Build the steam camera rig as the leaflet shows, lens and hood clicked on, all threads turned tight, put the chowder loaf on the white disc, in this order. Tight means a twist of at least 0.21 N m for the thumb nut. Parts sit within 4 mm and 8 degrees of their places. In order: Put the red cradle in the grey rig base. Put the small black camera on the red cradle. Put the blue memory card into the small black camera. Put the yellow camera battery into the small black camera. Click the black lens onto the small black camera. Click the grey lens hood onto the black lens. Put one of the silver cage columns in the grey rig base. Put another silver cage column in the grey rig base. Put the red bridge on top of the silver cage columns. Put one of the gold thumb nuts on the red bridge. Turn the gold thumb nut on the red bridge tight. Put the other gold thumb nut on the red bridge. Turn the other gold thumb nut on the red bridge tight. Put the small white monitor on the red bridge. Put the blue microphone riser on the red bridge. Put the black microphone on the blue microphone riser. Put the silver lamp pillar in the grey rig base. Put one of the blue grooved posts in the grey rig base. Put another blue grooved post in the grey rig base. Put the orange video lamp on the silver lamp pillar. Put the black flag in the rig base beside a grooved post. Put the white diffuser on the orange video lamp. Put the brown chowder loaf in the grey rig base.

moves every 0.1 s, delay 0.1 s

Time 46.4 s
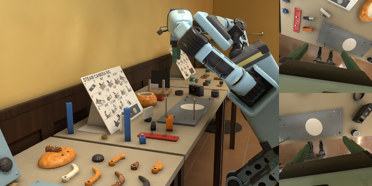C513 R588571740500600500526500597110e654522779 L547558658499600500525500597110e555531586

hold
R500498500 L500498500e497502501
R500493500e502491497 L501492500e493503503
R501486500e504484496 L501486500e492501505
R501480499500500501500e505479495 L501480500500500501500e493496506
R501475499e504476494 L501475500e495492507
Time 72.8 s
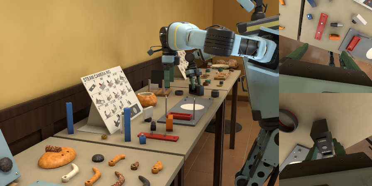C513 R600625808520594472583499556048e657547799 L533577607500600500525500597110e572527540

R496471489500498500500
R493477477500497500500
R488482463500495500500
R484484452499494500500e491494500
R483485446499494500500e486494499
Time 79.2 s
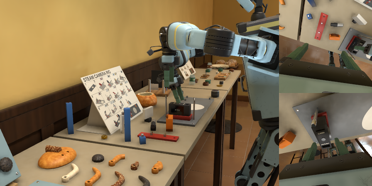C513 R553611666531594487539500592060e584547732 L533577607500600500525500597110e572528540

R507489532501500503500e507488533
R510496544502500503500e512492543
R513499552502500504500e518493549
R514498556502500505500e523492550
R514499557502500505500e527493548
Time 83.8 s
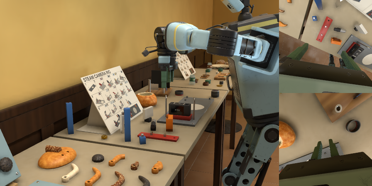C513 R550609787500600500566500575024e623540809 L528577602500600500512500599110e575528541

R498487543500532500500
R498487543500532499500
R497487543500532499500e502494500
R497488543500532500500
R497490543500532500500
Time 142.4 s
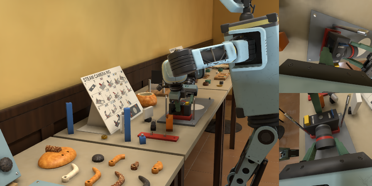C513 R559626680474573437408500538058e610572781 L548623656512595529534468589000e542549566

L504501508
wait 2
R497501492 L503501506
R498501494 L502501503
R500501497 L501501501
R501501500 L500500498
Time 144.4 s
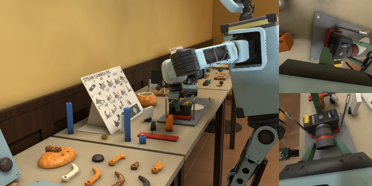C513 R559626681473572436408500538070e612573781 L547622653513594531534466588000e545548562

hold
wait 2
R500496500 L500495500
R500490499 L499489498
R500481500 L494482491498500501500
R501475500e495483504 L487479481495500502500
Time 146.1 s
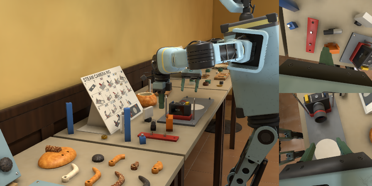C513 R571611714481587455408500538070e626553798 L525608616500600501536499593000e557540547

R521505557512500495500e535484514
R520504557512500495500e535487512
R521504557512500495500e535490510
R521504556511500495500e533492507
R521503557512500495500
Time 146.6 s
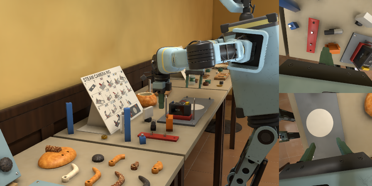C513 R584613748490596476408500538070e650545806 L525608616500600500536500593000e557540547

R520503557512500495500
R519503555511500495500
R518503552511500495500
R516502545510500496500
R513502535508500497500
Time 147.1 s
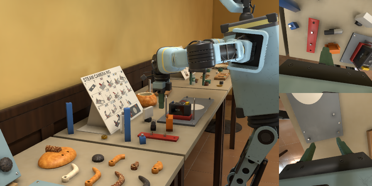C513 R594614776498600495408500538070e665544808 L525608616500600500536500593000e557540547

R508501524505500498500
R504501514503500499500
R502500507
R501500502
hold
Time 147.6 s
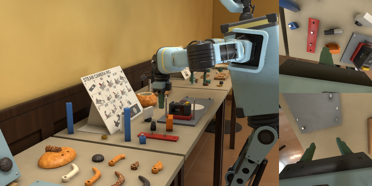C513 R597614783500600500408500538070e668543807 L525608616500600500536500593000e557540547

hold
B501500504
B505499517
B511499535
B516498551
B518498560
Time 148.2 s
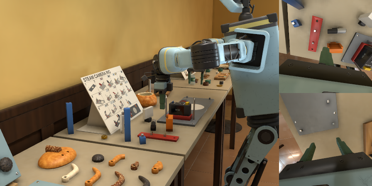C513 R586614781500600500405500531070e651543811 L526608609499600500530500596000e565540541

B518498561
B516499555
B512499543
B507499526
hold
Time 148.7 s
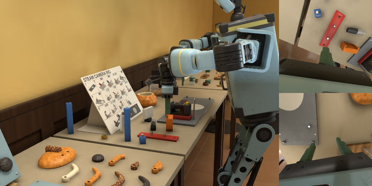C513 R557614772500600500401500513070e620543813 L531608591500600500511500599000e580540533

hold
L501500500
hold
hold
hold
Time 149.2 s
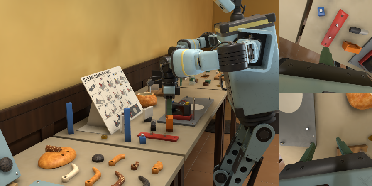C513 R556614771500600500401500511070e618543813 L532608590500600500510500600000e582540533

hold
R500495500
R500490501500501500470
R497484503500507500500
R495481506500514500500
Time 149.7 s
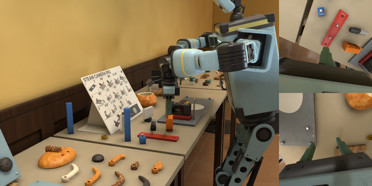C513 R555611771500600500401500513057e618543814 L531608590500600500510500600000e582540533

R491486509500521500500
R488493512500528500500
R486497513499531500500
R486497514499532500500
R486498514500533500500
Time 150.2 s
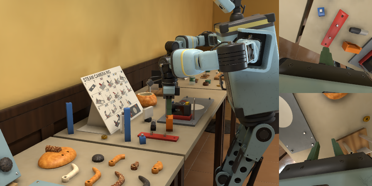C513 R549606777500600500418500557040e616542813 L531608590500600500510500600000e582540533

R486498514500533500500
R486498514500532500500e492496498
R487498514500532500500
R487497514500532500500
R487497513499532500500
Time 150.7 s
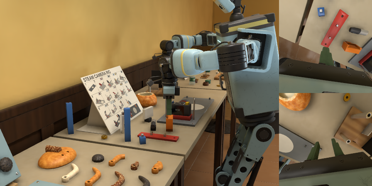C513 R542605785500600500467500594040e613541812 L531608590500600500510500600000e582540533

R486498513499532500500
R486498514500533500500
R486498514500533500500
R486498514500532500500
R486498514500532500500e491496497
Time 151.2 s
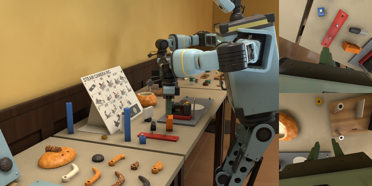C513 R534603792500600500529500596040e608542811 L531608590500600500510500600000e582540533

R486497513500532500500
R486497513500532500500
R487498514500532500500
R487498514500533500500
R486498514500533500500
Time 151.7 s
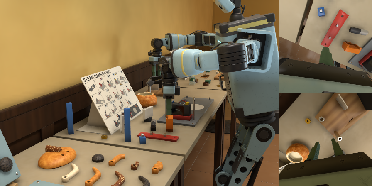C513 R527602800500600500579500561040e602541809 L531608590500600500510500600000e582540533

R486498513500532500500
R486498514500532500500e488497494
R486498514500532500500e487496493
R486498513500531501500
R489501511500527500500
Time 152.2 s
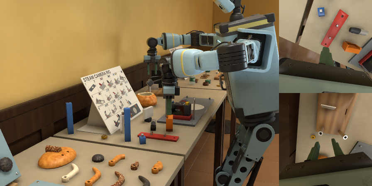C513 R519601807500600500600500504040e595540805 L531608590500600500510500600000e582540533

R491504509500521500500
R494507506500513500500
R498509503
R500506500500501500500
R500502500
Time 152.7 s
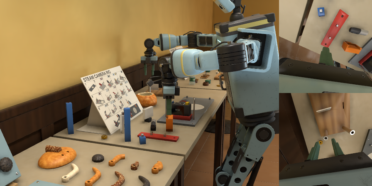C513 R516603811501600500597499477040e592542803 L531608590500600500510500600000e582540533

hold
R500500500
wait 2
R501504500
R501509500
R502515501
R502519501501499500500
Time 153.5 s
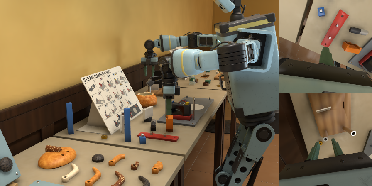C513 R516606811500600500597500477040e592543803 L532608590500600500510500600000e582540533

R501520501
R500519500
R500516500
R500511500
R500505500
